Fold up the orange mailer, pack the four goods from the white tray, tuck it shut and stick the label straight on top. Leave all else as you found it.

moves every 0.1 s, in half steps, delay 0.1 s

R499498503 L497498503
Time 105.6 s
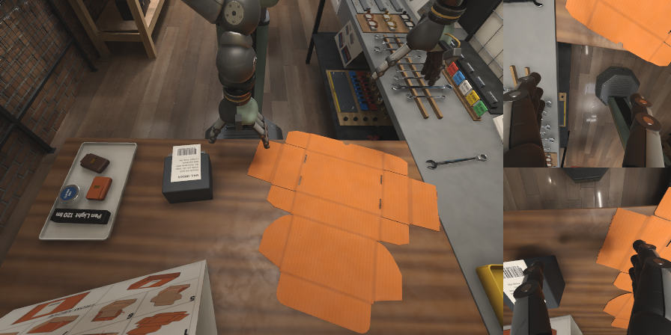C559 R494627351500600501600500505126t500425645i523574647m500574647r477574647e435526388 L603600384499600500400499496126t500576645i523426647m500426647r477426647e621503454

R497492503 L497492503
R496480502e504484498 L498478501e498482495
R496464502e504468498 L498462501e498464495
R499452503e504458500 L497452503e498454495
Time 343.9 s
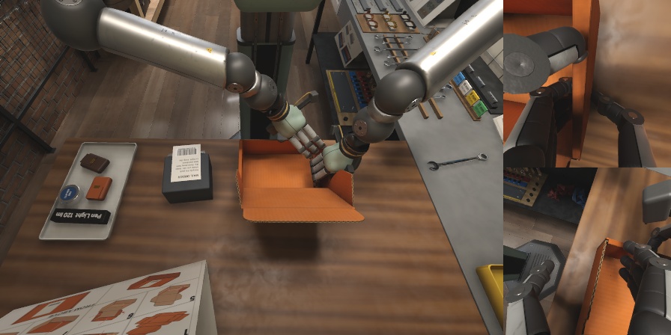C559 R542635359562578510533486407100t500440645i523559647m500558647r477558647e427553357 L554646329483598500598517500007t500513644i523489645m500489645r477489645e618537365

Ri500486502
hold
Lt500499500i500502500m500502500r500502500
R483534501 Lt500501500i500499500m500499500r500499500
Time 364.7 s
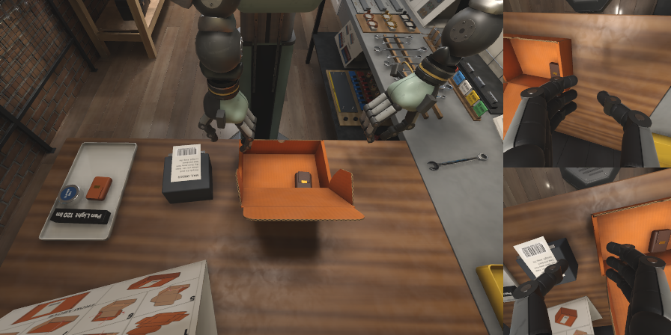C559 R484614340500600500599500485057t500462645i523536646m500537647r477536647e423514361 L578608341474596487597526497029t500524645i523477646m500477646r477477647e651522398

R376504464500548500500e425514547
R375506457500552500500e434522543
R378508454498554501500e446518540
R380510453499556503500
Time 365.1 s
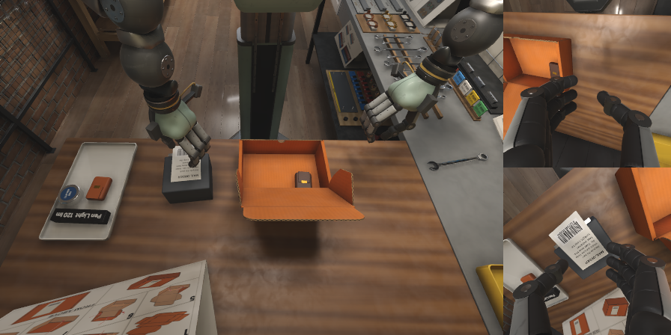C559 R458615331500600501587500450057t500462645i523536646m500537647r477536647e405515372 L578608341474596487597526497029t500524645i523477646m500477646r477477647e651522398

R381510450499558503500
R383512450500558500500
R383512450498558501500
R383512450499558503500
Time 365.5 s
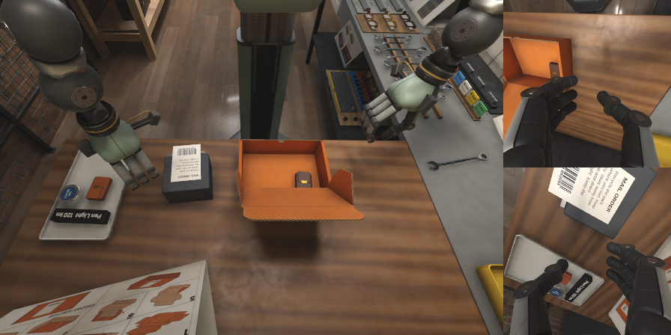C559 R432618319501600501557500418057t500462645i523536646m500537647r477536647e397520379 L578608341474596487597526497029t500524645i523477646m500477646r477477647e651522398

R387512450498558501500
R395512451498554501500
R409508458498546501500
R426506468499538503500
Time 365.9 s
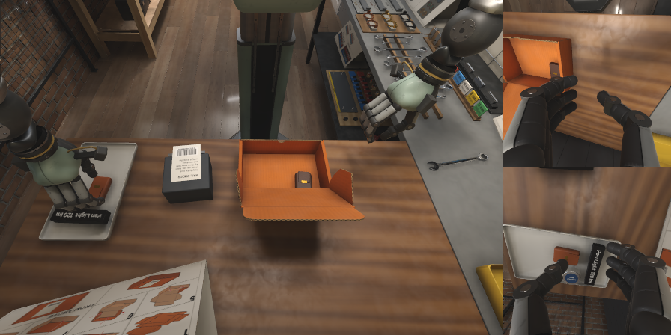C559 R407621308500600501519501402057t500462645i523536646m500537647r477536647e396525378 L578608341474596487597526497029t500524645i523477646m500477646r477477647e651522398

R445504476499530503500
R459502481498522501500
R475500487498514501500
hold
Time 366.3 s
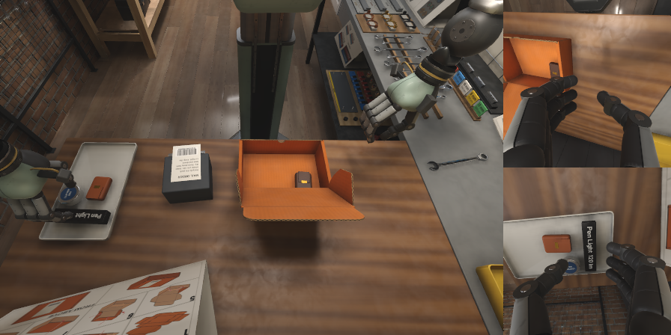C559 R395622303500600500498500400057t500462645i523536646m500537647r477536647e399528374 L578608341474596487597526497029t500524645i523477646m500477646r477477647e651522398

hold
hold
R490512502t500503500i500497500m500497500r500496500
R479532503t500505500i500495500m500495500r500495500e510512489
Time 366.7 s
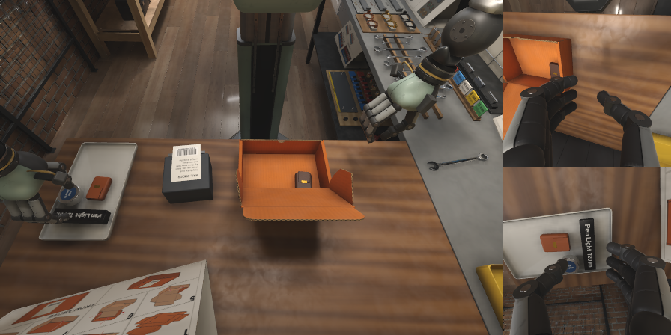C559 R395622302500600500496500400057t500462645i523536646m500537647r477536647e400528373 L578608341474596487597526497029t500524645i523477646m500477646r477477647e651522398

R483552501t500501500i500499500m500499500r500499500
R489564500t500504500i500498500m500498500r500498500
R497564503t500501500
R500556504t500503500e508544490
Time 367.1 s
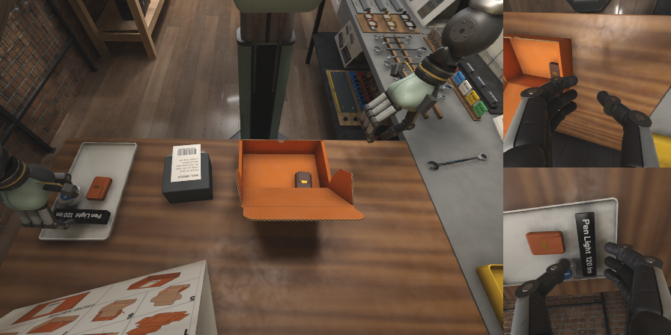C559 R391635302500600501496501400050t500466645i523533647m500534647r477533647e402533371 L578608341474596487597526497029t500524645i523477646m500477646r477477647e651522398

R501540502t500508498i500496499m500496499r500495499
R502532504t500501500i500499500m500499500r500499500
R503524501i500499500m500499500
R501518502
